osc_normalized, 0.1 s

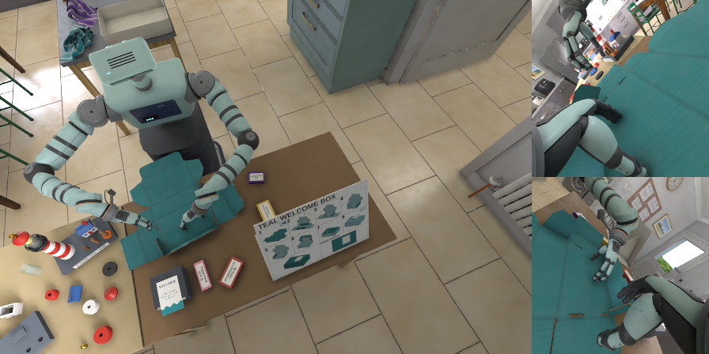R 583 -154 875, 19 13 -97, 50 84 21, 58, tips 13 4 105, 18 74 105, 3 75 105. L 596 26 794, 2 -2 -100, -25 97 -2, 76, tips 13 5 104, 18 -83 106, 4 -84 105. Base. Camera 1029 251 1878, -44 10 -89, 29 96 -4

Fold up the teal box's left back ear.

[-0.065, -0.099, -0.066, 0.002, -0.013, 0.017, -0.45, 0.000, 0.000, 0.000, 0.000, 0.000, 0.000, 0.000, -0.007, 0.000, 0.000, 0.000, 0.000, 0.000, 0.000, 0.000, -0.87, 0.000, 0.000, 0.000, 0.000, 0.000, 0.000, 0.000, 0.000, 0.000, 0.000, 0.000, 0.000]
